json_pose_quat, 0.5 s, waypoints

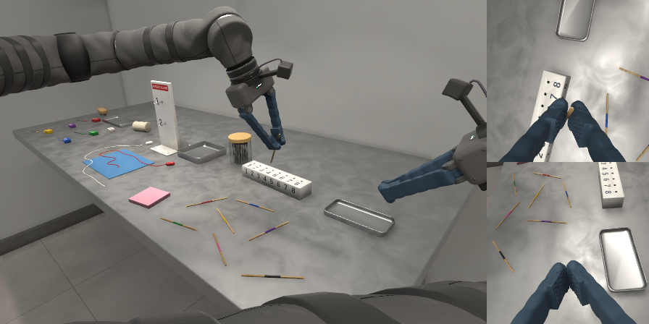R 661 -135 142, -13 75 -65, 99 17 0, 0. L 665 132 163, 35 -16 -92, -94 -11 -34, 2. Camera 189 -329 399, 58 71 -39, 76 -65 -5
{"right": {"position": [0.661, -0.135, 0.142], "rotation": [0.321, -0.584, -0.694, -0.273], "gripper": 0.000}, "left": {"position": [0.665, 0.132, 0.163], "rotation": [0.059, -0.722, 0.663, -0.189], "gripper": 0.002}}

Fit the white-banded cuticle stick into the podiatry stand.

{"left": {"position": [0.726, 0.264, 0.159], "rotation": [-0.078, -0.844, 0.446, -0.286], "gripper": 0.000}}
